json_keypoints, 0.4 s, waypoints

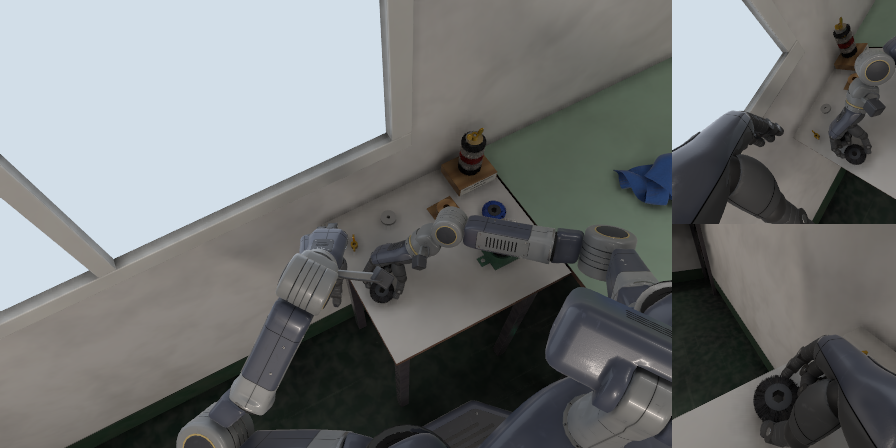R 489 52 32, -32 38 -87, 77 64 0, 36, tips 15 10 125, 15 78 125, 6 43 66, -10 40 59, -21 39 53. L 443 148 339, 0 0 -100, -87 50 0, 96, tips 15 12 123, 21 -106 124, 4 -106 125, -13 -107 122, -28 -104 102. Base. Camera 36 242 1247, 47 -12 -87, -44 -89 -11
{"right": {"points": [528.0, 5.9, 136.3, 468.0, 34.0, 32.5, 510.6, 69.6, 32.3], "thumb": [14.6, 10.1, 124.6], "index": [14.6, 77.7, 125.4], "middle": [6.2, 43.5, 66.3], "ring": [-9.5, 39.6, 58.6], "little": [-21.0, 39.3, 53.3]}, "left": {"points": [442.1, 148.2, 458.9, 392.3, 177.2, 338.7, 492.9, 119.4, 339.0], "thumb": [15.1, 12.0, 123.1], "index": [21.1, -105.7, 124.2], "middle": [4.0, -106.2, 125.3], "ring": [-12.5, -106.9, 121.5], "little": [-28.1, -104.4, 102.2]}, "base": [0.0, 0.0, 0.000]}

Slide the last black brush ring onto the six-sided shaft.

{"right": {"points": [521.6, -48.2, 207.8, 467.4, -15.3, 103.9, 498.3, 10.5, 103.8], "thumb": [15.1, 25.8, 123.4], "index": [16.5, 62.0, 123.4], "middle": [6.3, 44.5, 62.5], "ring": [-10.5, 41.3, 56.6], "little": [-21.0, 40.3, 51.9]}, "left": {"points": [441.7, 147.9, 459.0, 391.9, 177.0, 338.9, 492.5, 119.2, 339.2]}, "base": [0.0, 0.2, 0.000]}
